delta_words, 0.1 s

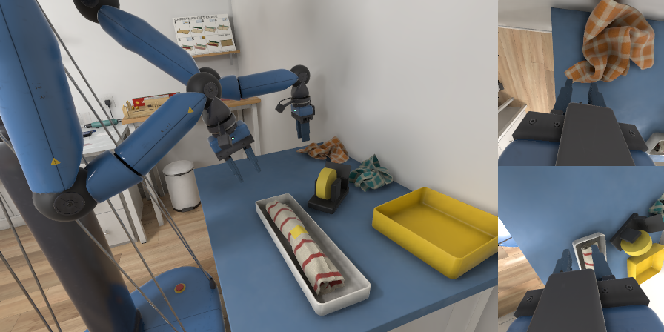R -32 283 575, 32 94 9, 91 -33 26, 40. L 179 328 930, 6 100 1, 20 0 -98, 33. Base. Camera 397, -4 42 91, 100 10 0

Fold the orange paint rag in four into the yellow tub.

R right 0 L right 5 up 2 near 7 tipaway 1 tipright 1 open 8
